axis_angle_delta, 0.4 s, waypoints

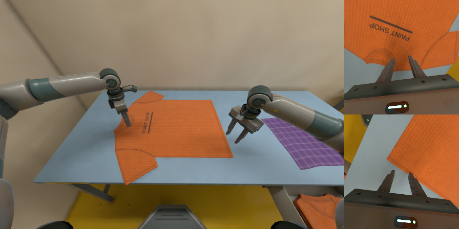R 484 -324 898, 0 0 -100, 89 45 0, 50. L 574 254 925, 0 0 -100, -89 -46 0, 50. Base. Head 0 45. Camera 137 -1 1415, 71 0 -71, 0 -100 0

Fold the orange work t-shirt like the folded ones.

right position: 3.1 1.9 -5.1; rotation: -0.01 -0.01 -1.00 26.5
left position: -5.6 6.1 -7.6; rotation: 0.00 0.00 -1.00 26.9
base: 0.0 0.0 0.0
